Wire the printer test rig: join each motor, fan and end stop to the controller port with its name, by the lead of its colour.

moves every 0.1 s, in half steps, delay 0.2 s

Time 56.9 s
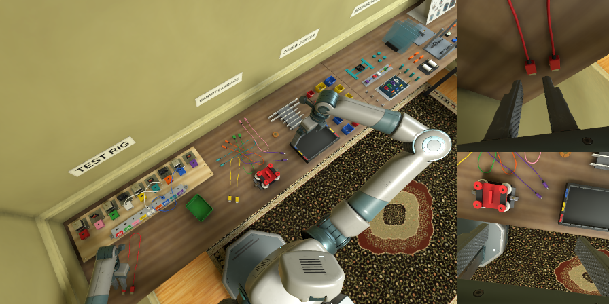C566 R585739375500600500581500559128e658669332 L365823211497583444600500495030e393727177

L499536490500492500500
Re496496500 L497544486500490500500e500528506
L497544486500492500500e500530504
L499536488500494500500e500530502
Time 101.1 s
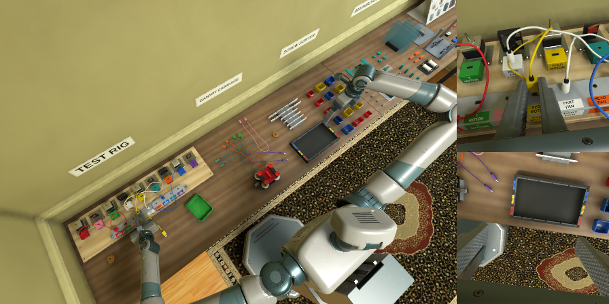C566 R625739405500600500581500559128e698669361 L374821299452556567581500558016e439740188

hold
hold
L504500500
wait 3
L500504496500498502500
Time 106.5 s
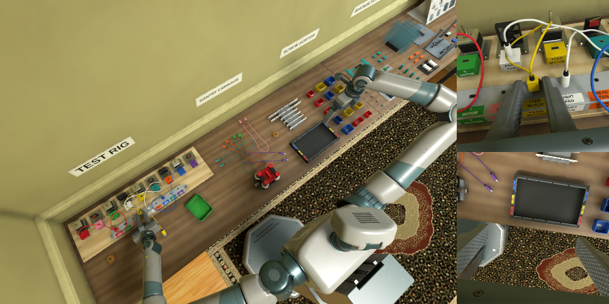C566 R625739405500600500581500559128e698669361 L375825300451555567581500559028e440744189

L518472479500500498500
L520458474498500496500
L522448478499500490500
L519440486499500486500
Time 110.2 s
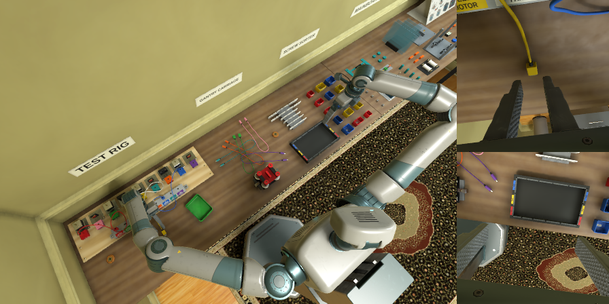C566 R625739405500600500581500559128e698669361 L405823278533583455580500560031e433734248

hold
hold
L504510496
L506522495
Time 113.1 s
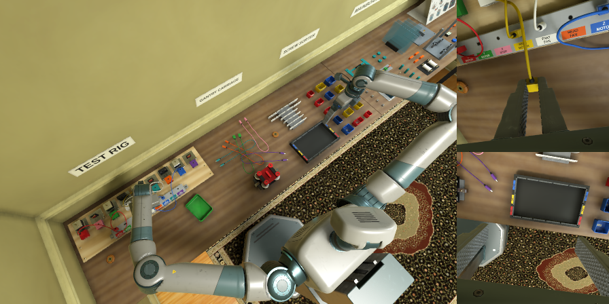C566 R625739405500600500581500559128e698669361 L388803295471594481583535544016e432716227

L454510552585494537500
L458520553586498529500
L465530555584504523500e510560427
L477550560573514512500
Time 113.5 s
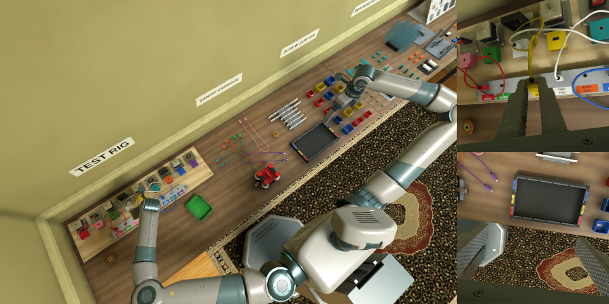C566 R625739405500600500581500559128e698669361 L380803303449584517573532561016e433722212

L487568565560524503500
L489576561542526497500
L487572555526520496500
L486554543512512497500
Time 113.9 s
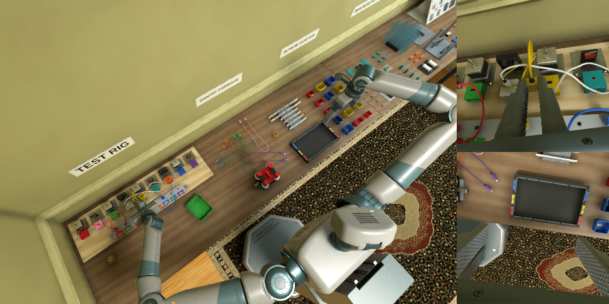C566 R625739405500600500581500559128e698669361 L374811316446561558576506564016e434736204

L488536529
L493518513
L498508504
hold
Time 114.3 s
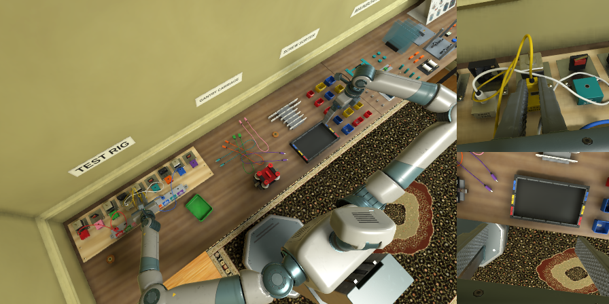C566 R625739405500600500581500559128e698669361 L372820324452556567581500559016e433742210

hold
hold
L502506498502500500500
L502512496
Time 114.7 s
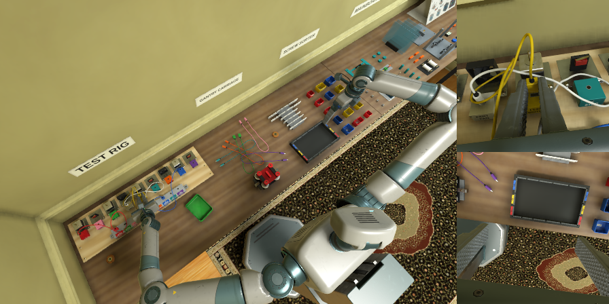C566 R625739405500600500581500559128e698669361 L372820324451556567581500559016e433742210

L502516494502500502500
L502516496
L502516498
L502514498
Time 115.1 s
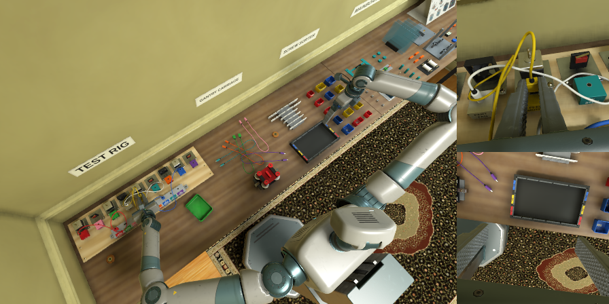C566 R625739405500600500581500559128e698669361 L372822324451556567581500559016e434744210

hold
hold
hold
L502518498
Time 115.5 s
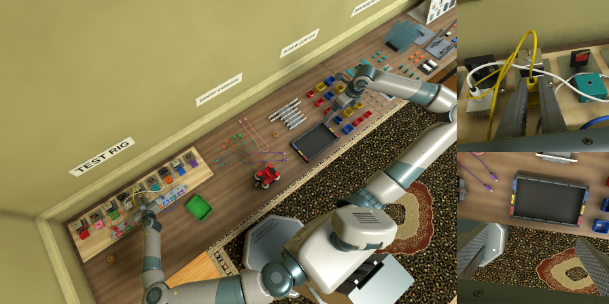C566 R625739405500600500581500559128e698669361 L372823324451555568581500559016e434746210

L502526496
L502532496
L502536494
L504536494
L504536494494500496500
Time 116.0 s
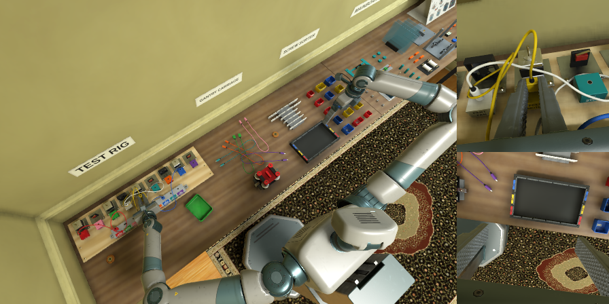C566 R626739405500600500581500559128e698669361 L372823324450553568581500559016e435748209

hold
hold
L502526496
L500520496
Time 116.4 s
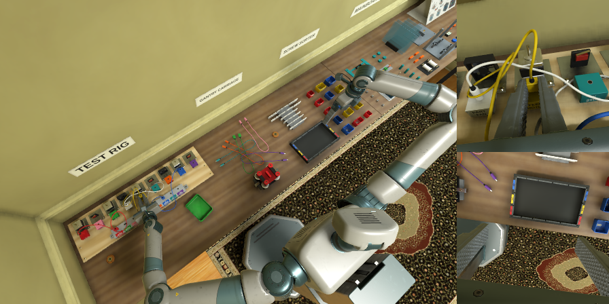C566 R626739405500600500581500559128e698669361 L372823324449552569581500559016e435749209

L500524496
L502530494
L502534494
L502538494
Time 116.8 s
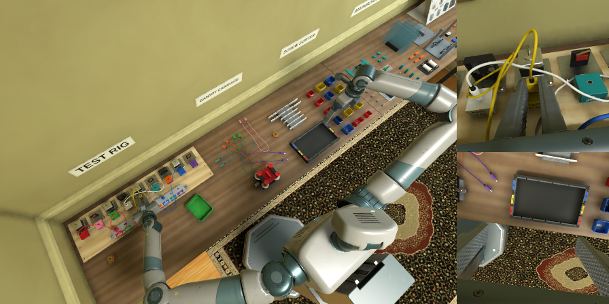C566 R625739405500600500581500559128e698669361 L372823324450554568581500559016e434747209

L502540494
hold
hold
L502522496
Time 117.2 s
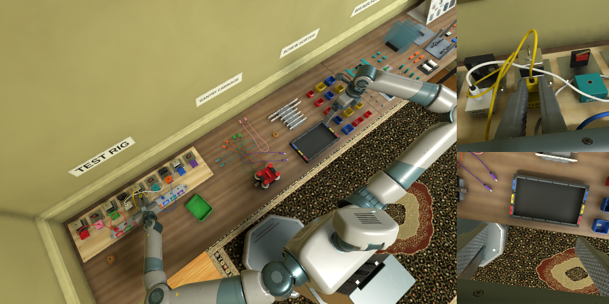C566 R626739405500600500581500559128e698669361 L372824324450552569581500559016e435749209

L500508498492500495510
L500506498492500495507
L500498502
hold
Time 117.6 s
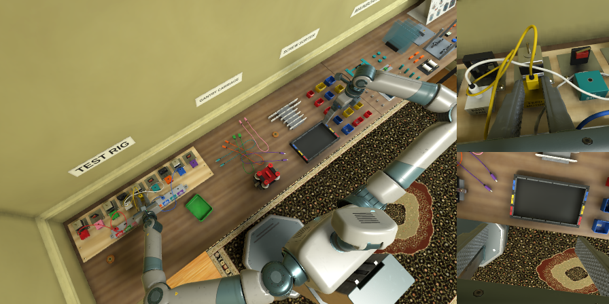C566 R625739406500600500581500559128e698669361 L372825324450555567581500559023e434747210

L504494498
L500484502e495480512
L495474508e495474512
L493468509e495470510
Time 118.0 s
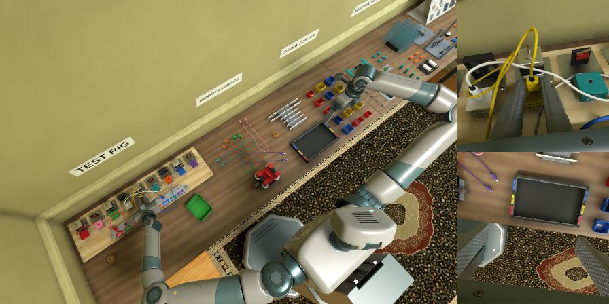C566 R625738405500600500581500559128e698669361 L372824324451556567581500559023e434746210

L493472507e495474510
L498482504e498482506
Le497490508
hold
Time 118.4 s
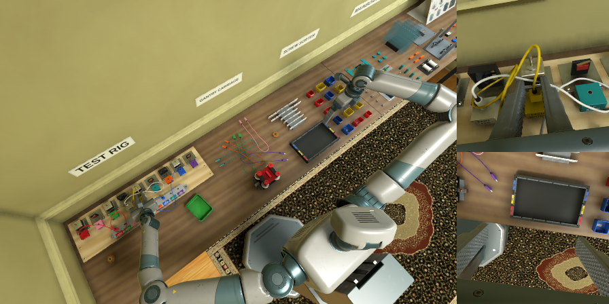C566 R625739405500600500581500559128e698669361 L370818325451556567581500559023e433741211

L500502500502500500486
hold
hold
hold
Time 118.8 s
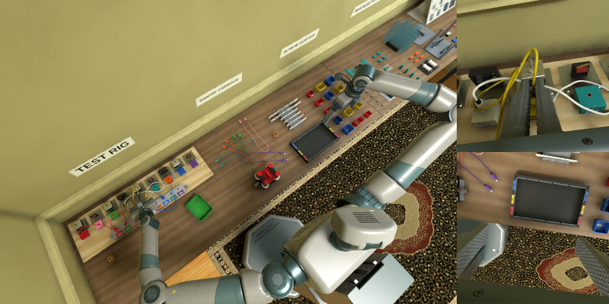C566 R625739405500600500581500559128e698669361 L370818326451555567581500559008e433741211

L502502496
L502512496
L504524494
L504530494
L504538494498500500497
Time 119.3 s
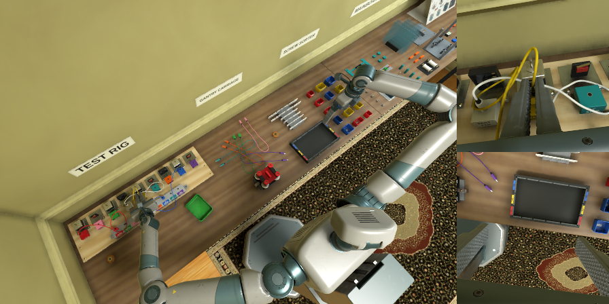C566 R625739405500600500581500559128e698668361 L370818326451555568581500559008e433742211

L504544494496500498500
L502548494
L502550494
L504550494
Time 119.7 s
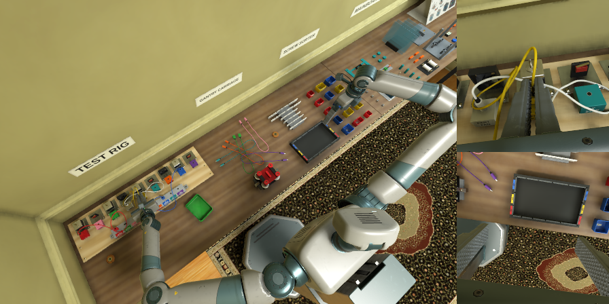C566 R626739405500600500581500559128e698668361 L371819325449553568581501559007e434745211

L507544491
hold
L507544491493500493505
hold
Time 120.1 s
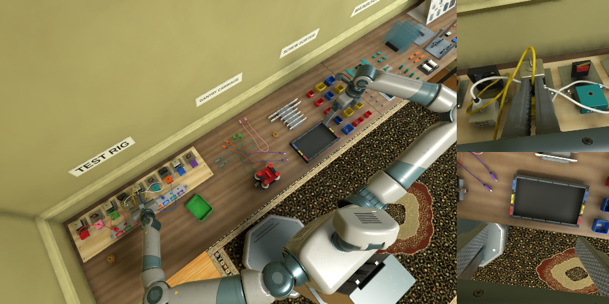C566 R626739405500600500581500559128e698668361 L370819326449552569581500559006e434746211

L505544490493500493497
hold
hold
L502520496492500495513
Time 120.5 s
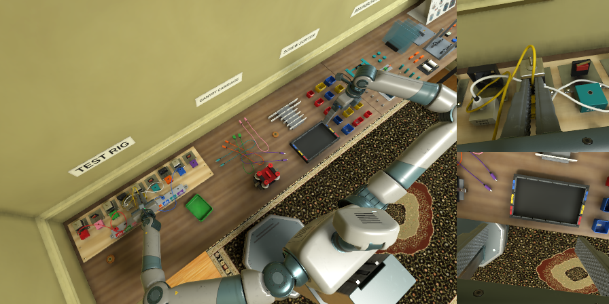C566 R626739405500600500581500559128e698668361 L371820325450552569581500559007e434746210

L500500498
L502492496494500496500
L507470493
L520462474
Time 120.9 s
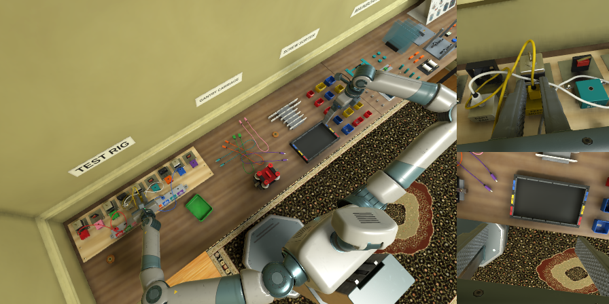C566 R625739405500600500581500559128e698669361 L370821325450555567581500559020e434744211

L531454464
L541444467498500496500e506452454
L556442475497500492500e505448460
L583450497495500484500e502448478
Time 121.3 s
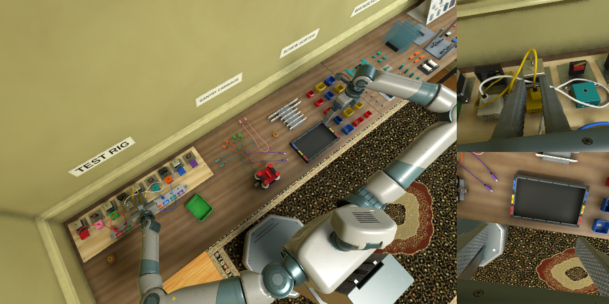C566 R625738405500600500581500559128e698669361 L375812320451556567580500559020e434737204

L607462519492498475503
L627476539489496469500
L636484549487496465500
L642488556487496463500e489466565
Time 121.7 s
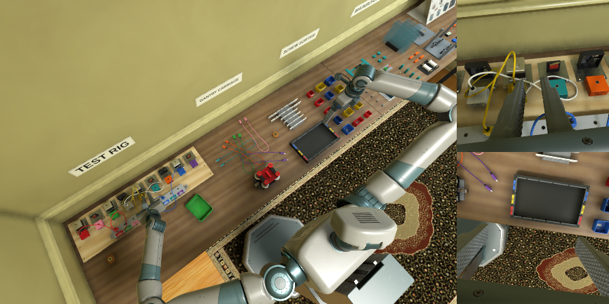C566 R625738405500600500581500559128e698668361 L391804322457564564579492561023e434729202

Re498500502 L644488556485496463500e488464573
L644488556485494465500e489464585
L644486556485494465503e491466590
L644492554485494465500e496466600
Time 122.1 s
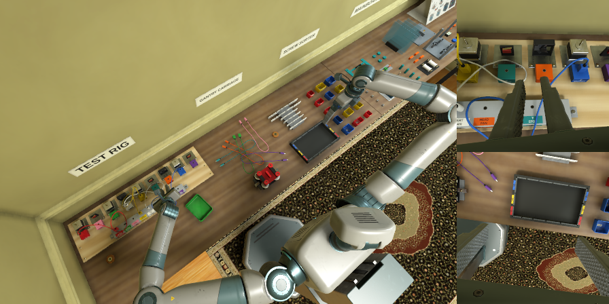C566 R625739405500600500581500559128e698669361 L413802331470576558575481564023e433725210

L642492554483494462500
L642496554483492464500
L640498554483492464500
L642506554483492464500e513486615
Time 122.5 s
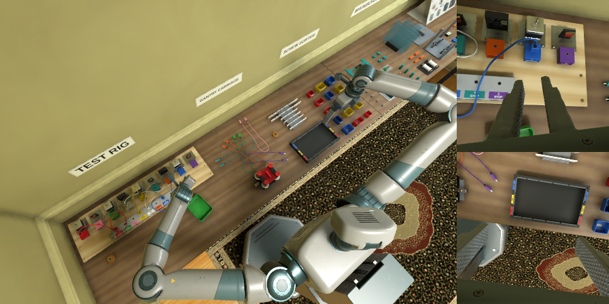C566 R625739405500600500581500559128e698669361 L442799343487587547565471570026e432718231

L642510554483492464500e518488618
L642510554481492466500e523492616
L640512552481492466500e529498615
L640510552481492466500
